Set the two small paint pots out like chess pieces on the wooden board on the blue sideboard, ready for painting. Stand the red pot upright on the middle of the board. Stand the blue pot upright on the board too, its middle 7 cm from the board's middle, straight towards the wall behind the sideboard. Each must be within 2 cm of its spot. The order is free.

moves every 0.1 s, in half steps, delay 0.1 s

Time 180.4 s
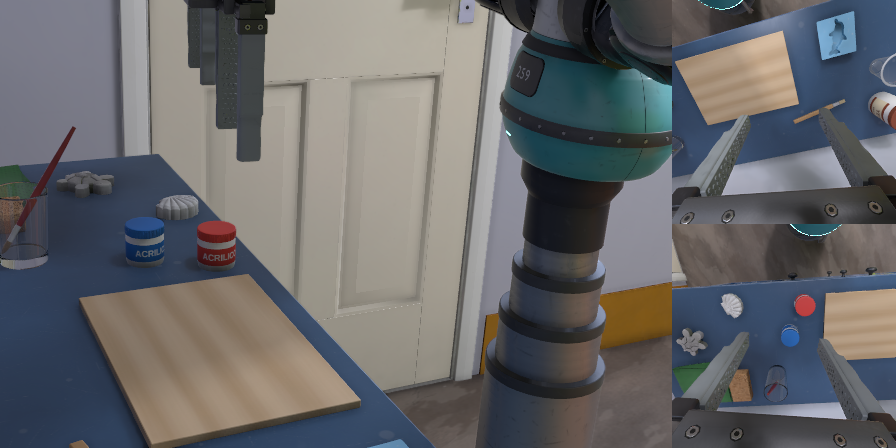C521 R461566537501600500529500404080e491516596 L482555441499600500529500404080e549508441

hold
R497510496497498505500 L504500497
R495526493495496513500 L506500492
R489550490492494521500 L514500485
R483572485489490526500 L520500479
R479586480487490529500 L525500472
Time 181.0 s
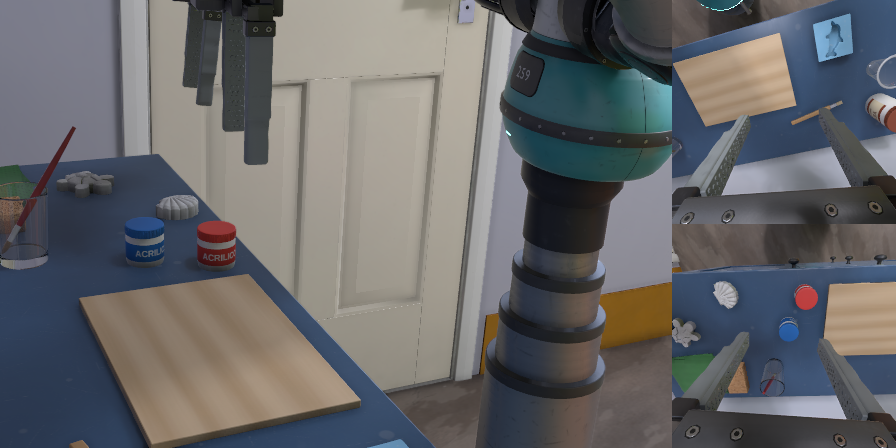C521 R459574535489599495532499405080e491519599 L484555438499600500529500404080e550508440

R476592477488490532500 L527500469
R475590478488490532500 L527500469
R477580479486488531500 L524500474
R478562482488490528500 L519500480
R480542486491492522500 L514500485
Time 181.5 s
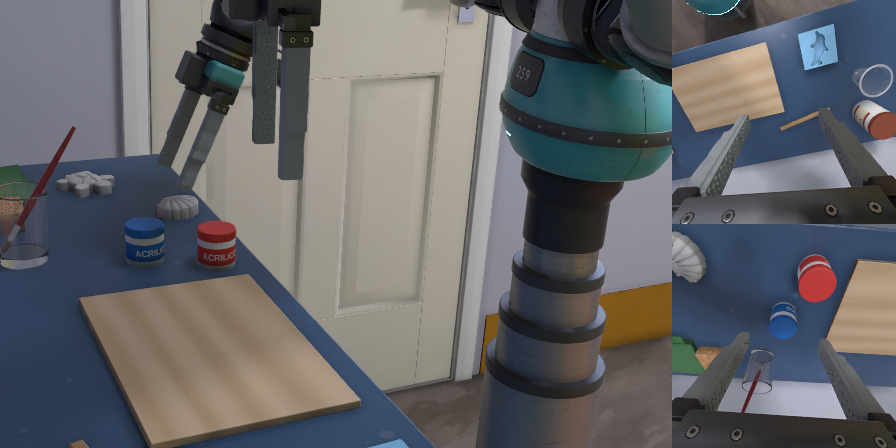C521 R453599529460590481543500410080e490533605 L491555430499600500529500404080e558510435

R487524491493494514500 L507500490
hold
hold
hold
R500502500
R494514499
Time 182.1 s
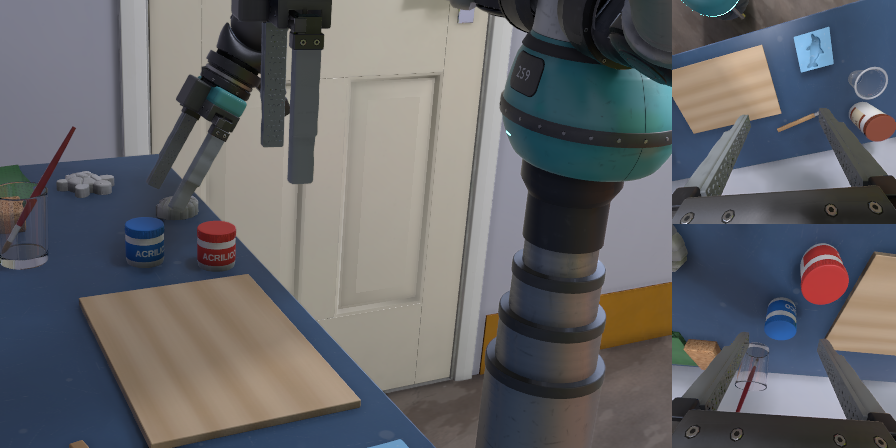C521 R451602528456587477545500411080e490536606 L492555429499600500529500404080e558510435

R486528497500500500484
R478540495
R475548492e494516481
R476546490e494516477 Le502496501
R480536490
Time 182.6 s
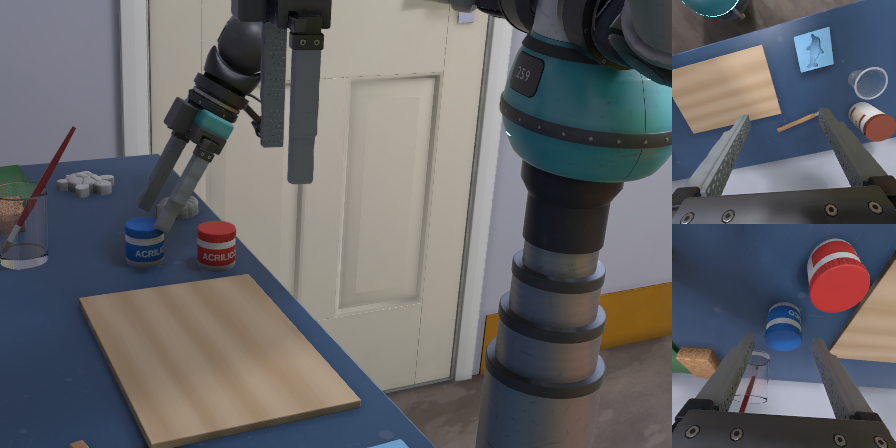C521 R447610527455587477545500411064e489539603 L492555429499600500529500404080e558511435

R486526493
R490524497
hold
R499504497
R500500500
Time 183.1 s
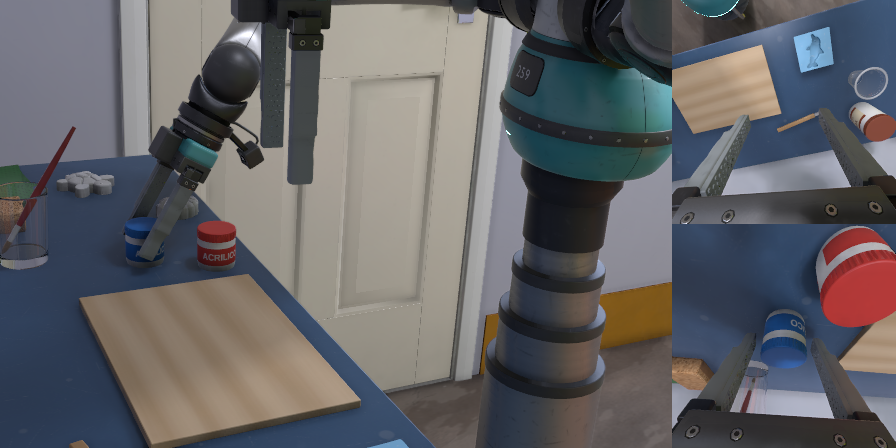C521 R443617525455587477545500411064e489543600 L492556429499600500529500404080e558510435

R500500500500500500460
R500500500500502500460
R500500500500500500460
R500500500500500500460
R499500502500500500490
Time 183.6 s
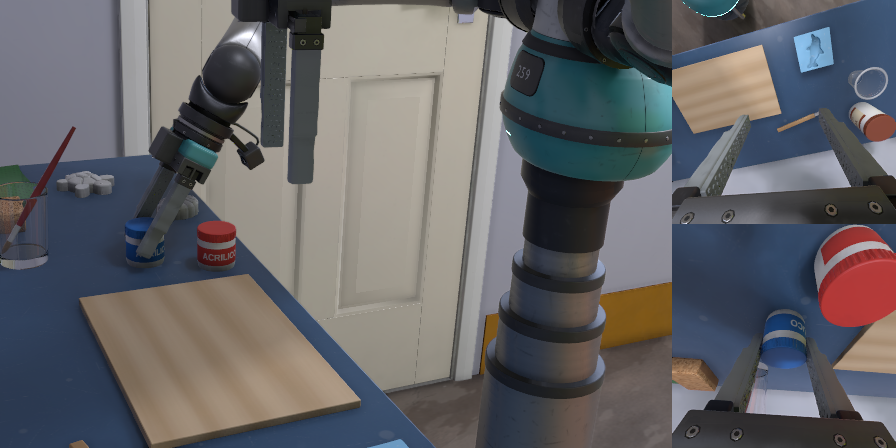C521 R443617525455586477545500411046e488543599 L492555429499600500529500404080e558510435

R500500500500500500490
R500488500500500500490
R500470500
R500458500
R500456500
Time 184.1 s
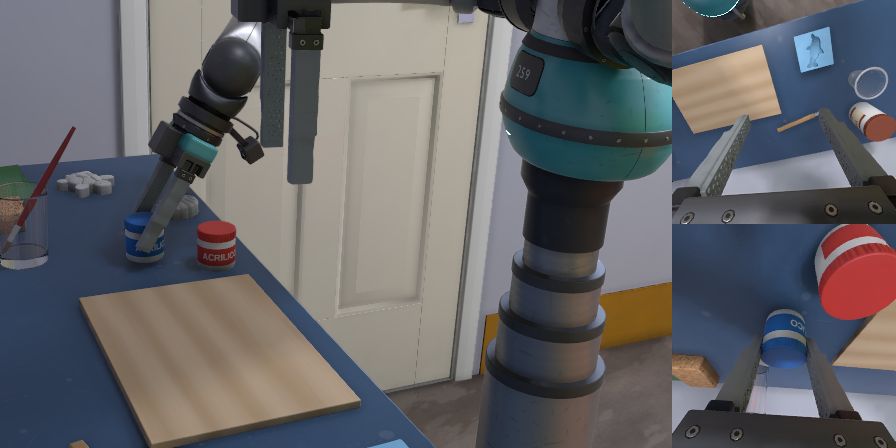C521 R443615525455587477545500411045e489542600 L492555429499600500529500404080e558510435

R500468500
R500484500
hold
hold
R504500484500498500500
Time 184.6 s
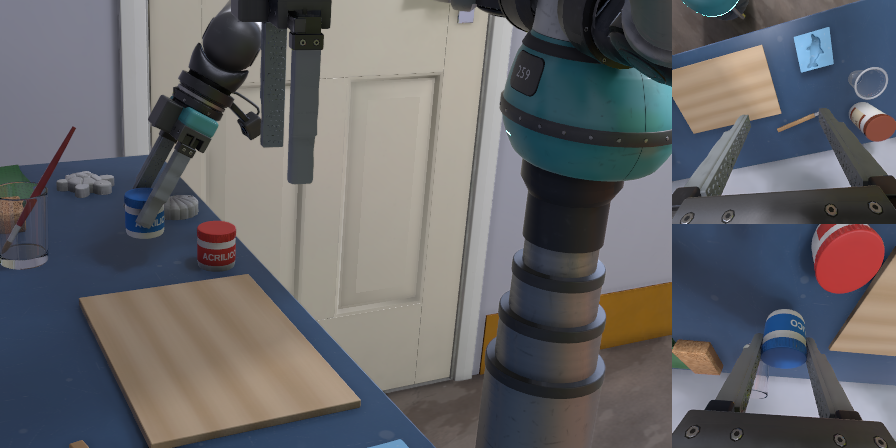C521 R443608525455587477545500411045e489538601 L492555429499600500529500404080e558510435

R507498463500494500500
R512498437500492500500
R515498418500490500500
R517498405500490500500
R518496399500488500500
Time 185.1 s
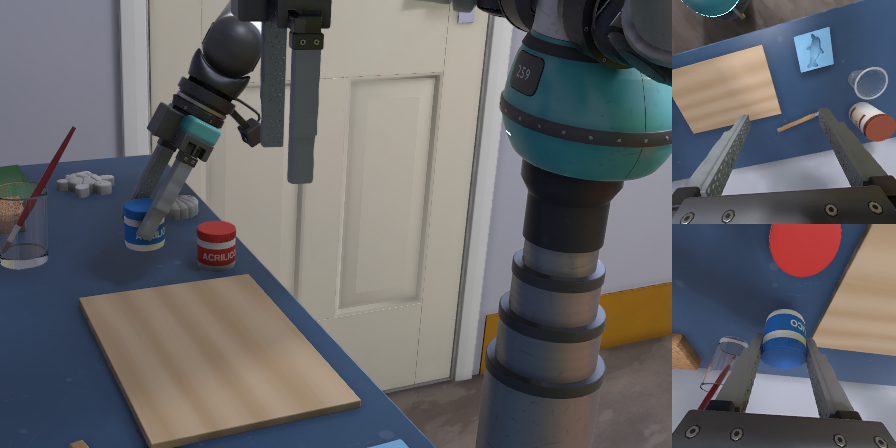C521 R445607513457587475550500413045e487539591 L492555429499600500529500404080e558510435

R519496397500486500500
R520496398500486500500
R519498400499488502500
R518498404499488502500
R516502412500488500500
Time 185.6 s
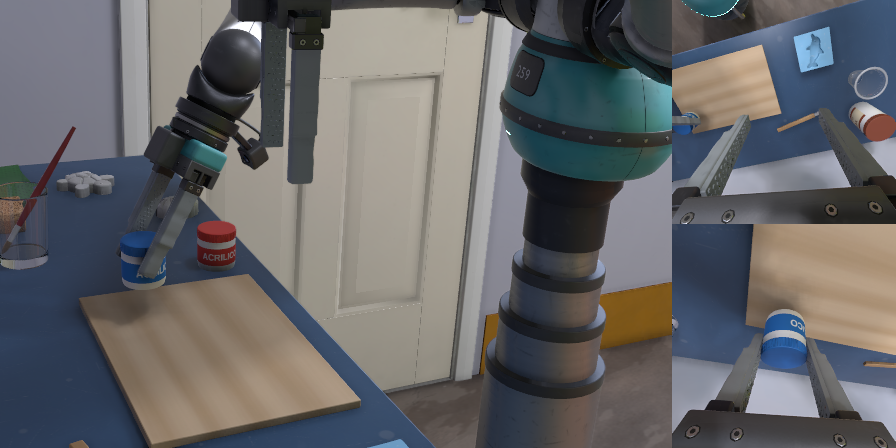C521 R450607485460587470560500420045e488540567 L492555429499600500529500404080e558510435

R514508420500490500500
R512516432497490501500
R511522447497492501500
R506526467500496500500
R503528481500498500500
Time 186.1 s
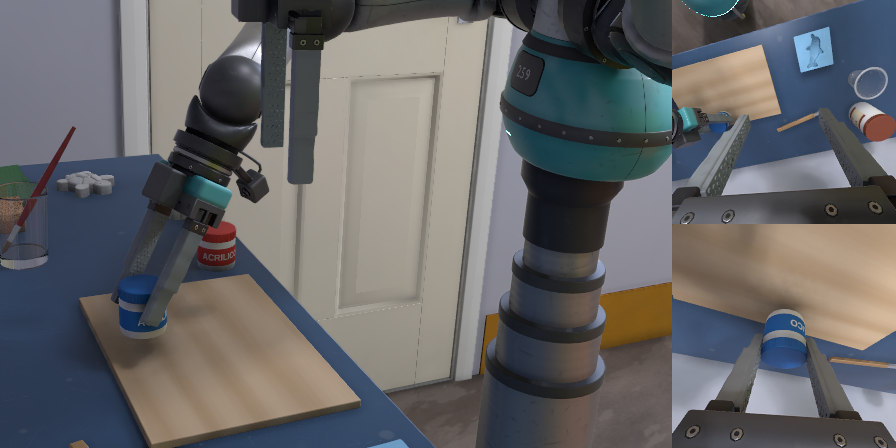C521 R454610464463587466567500426045e496545548 L492555429499600500529500404080e558510435

R500524491
R499518497500500500519
hold
hold
hold
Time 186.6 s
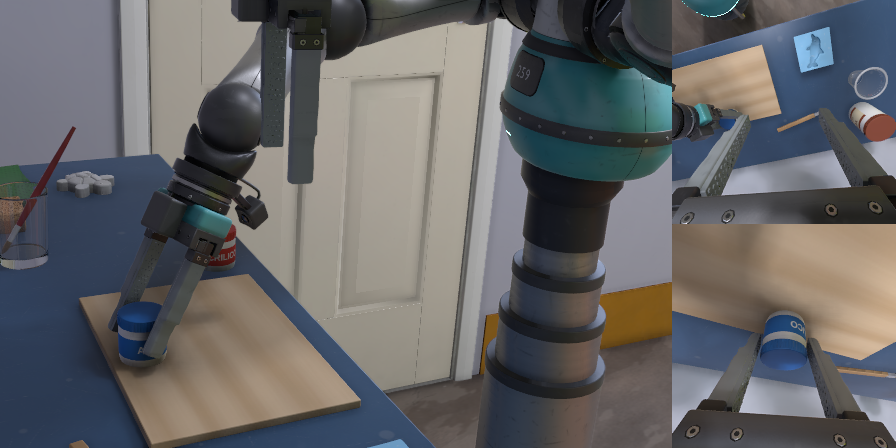C521 R454616462463587466568500427057e499548544 L492555429499600500529500404080e558510435

R499500502
hold
hold
R508484506500500500516
R517464515
R524440528
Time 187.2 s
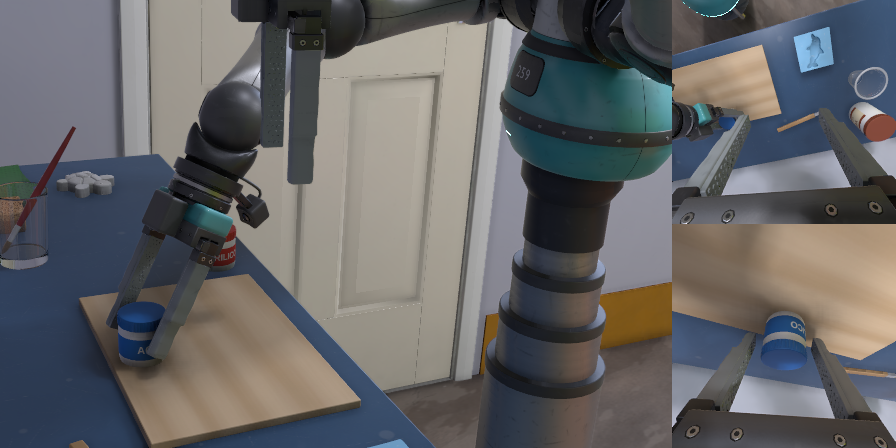C521 R455614462463587466568500427069e498547545 L492555429499600500529500404080e558510435

R533428541
R536436566500504500500
R534456587500506500500
R529480602500510500500
R523498608501512498500
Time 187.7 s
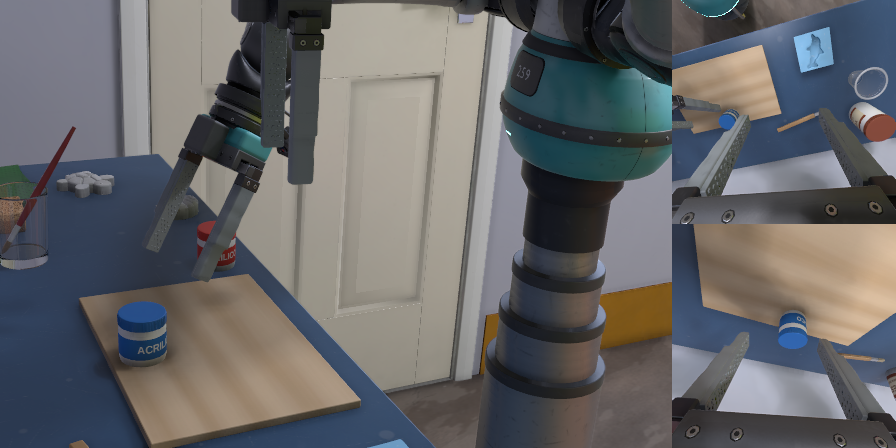C521 R464598479462586467566500425080e488534568 L492555429499600500529500404080e558510435

R522506612501514498500
R522508612501516498500
R522508612503516499500
R520508611503516499500
R518510606500516500500
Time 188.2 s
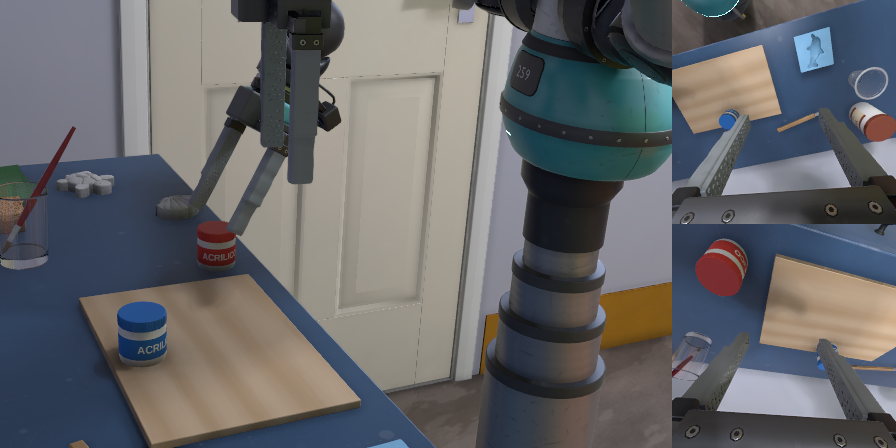C521 R470599507458586472556500417080e487533589 L492555429499600500529500404080e558510435

R514514592500514500500
R507518566501510498500
R500520540501508498500
R497514519
R499506506502502501500
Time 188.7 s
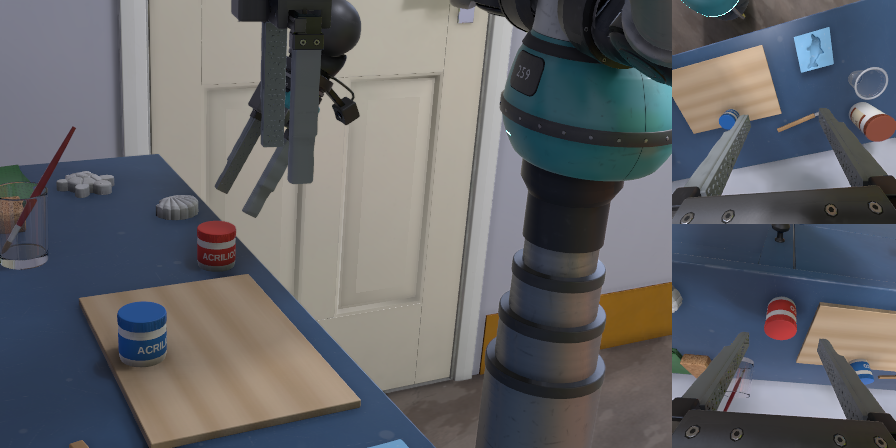C521 R473603528456587477546499411080e490535607 L492555429499600500529500404080e558510435

R500500500
hold
hold
hold
R494512495
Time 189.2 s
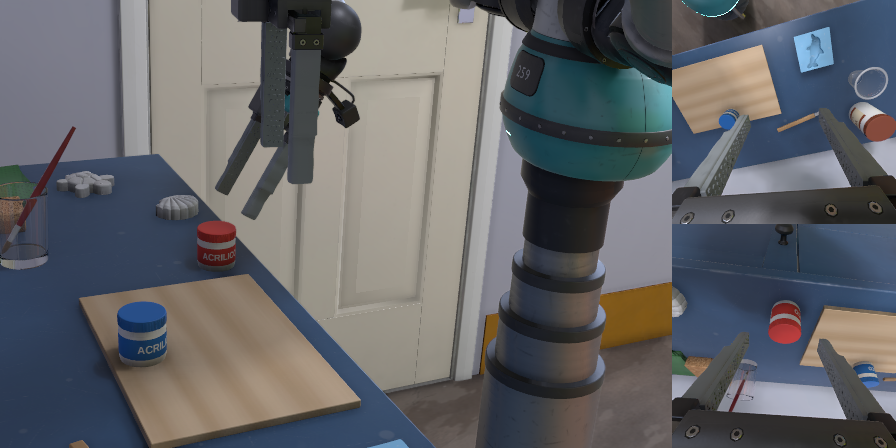C521 R472603529455587478545500411080e490535607 L492555429499600500529500404080e558510435

R487526491500500500484
R481538488
R479544489
R479540489
R482534491
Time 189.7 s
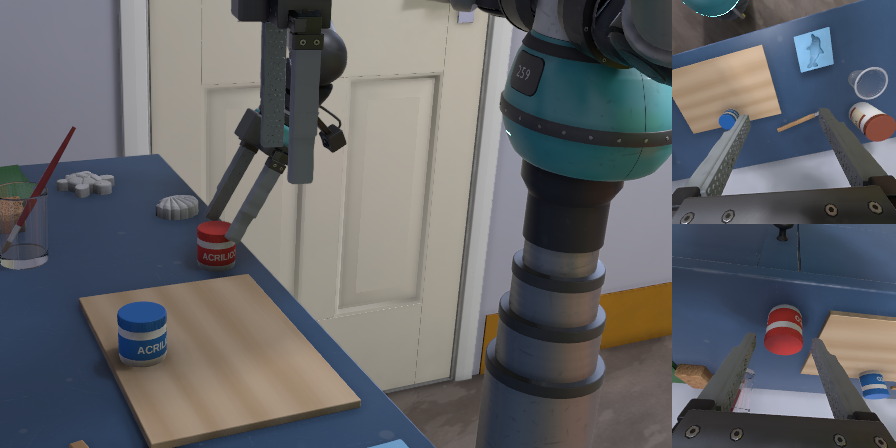C521 R468613526455587478545501411064e489541603 L492555429499600500529500404080e558510435

R486526493498500499500
R491520495
R495510497
hold
hold
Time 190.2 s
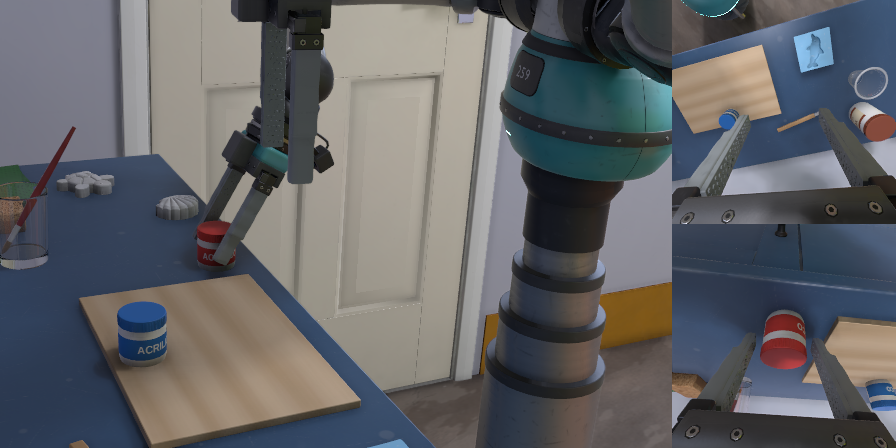C521 R465617525456587477545500411064e489543602 L492555429499600500529500404080e558510435

R500500500500500500460
R500500500500500500460
R500500500500500500460
R500500500500500500460
R500500500500500500460
R500500500500500500490
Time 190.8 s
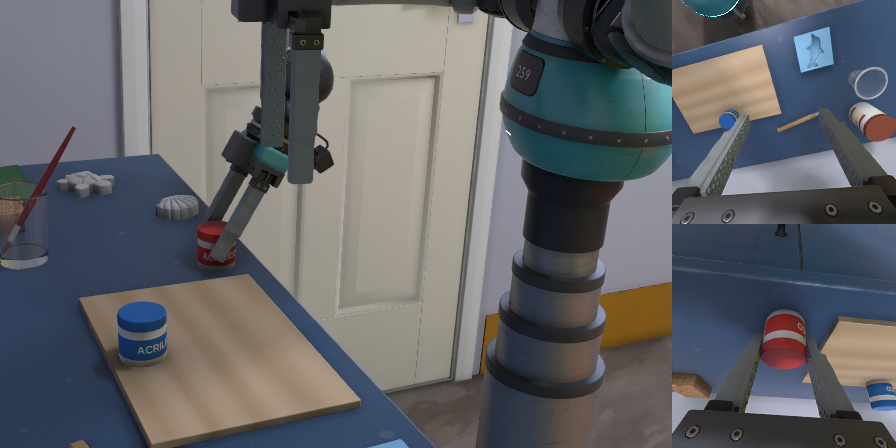C521 R465617525456587477545500411046e489543602 L492555429499600500529500404080e558510435

R500496500500500500490
R500480500500500500490
R500462500
R502456501e499468502
R500460500
